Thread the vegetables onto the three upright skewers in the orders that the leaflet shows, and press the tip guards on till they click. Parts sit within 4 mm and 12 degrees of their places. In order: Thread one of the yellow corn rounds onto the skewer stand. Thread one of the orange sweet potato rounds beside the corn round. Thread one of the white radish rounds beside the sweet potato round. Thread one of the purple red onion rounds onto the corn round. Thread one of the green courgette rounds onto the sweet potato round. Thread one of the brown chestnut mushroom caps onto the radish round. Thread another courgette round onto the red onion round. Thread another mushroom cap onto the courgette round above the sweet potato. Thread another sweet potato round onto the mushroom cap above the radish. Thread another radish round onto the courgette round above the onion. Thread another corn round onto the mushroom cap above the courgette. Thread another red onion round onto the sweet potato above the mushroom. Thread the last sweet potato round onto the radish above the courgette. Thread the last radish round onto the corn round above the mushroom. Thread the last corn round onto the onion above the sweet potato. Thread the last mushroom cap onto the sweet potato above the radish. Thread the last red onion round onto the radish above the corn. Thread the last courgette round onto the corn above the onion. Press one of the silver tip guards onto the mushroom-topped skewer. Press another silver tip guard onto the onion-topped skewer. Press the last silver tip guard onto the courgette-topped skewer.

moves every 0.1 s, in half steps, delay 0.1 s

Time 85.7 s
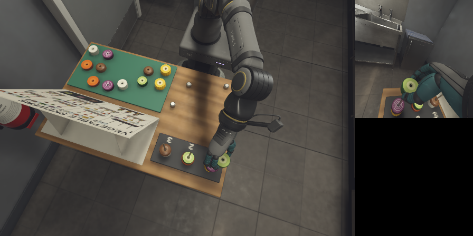C570 R533623267524592469421500438035t513514604i518562605m504562605e538592378

hold
R500506500
R502516500
R502524500
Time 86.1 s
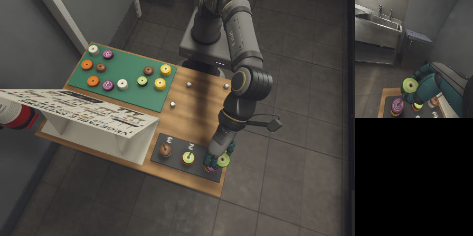C570 R533624267524592469421500438035t513514604i518562605m504562605e538591378

R500526500
R498526500
R498532500
R498546500e492498501
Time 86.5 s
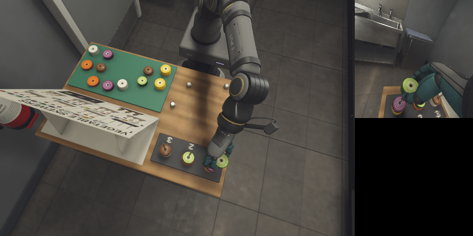C570 R534629267524592469421500438035t513514604i518562605m504562605e539591378

R498562500
R498576500
R498582502
R498576502
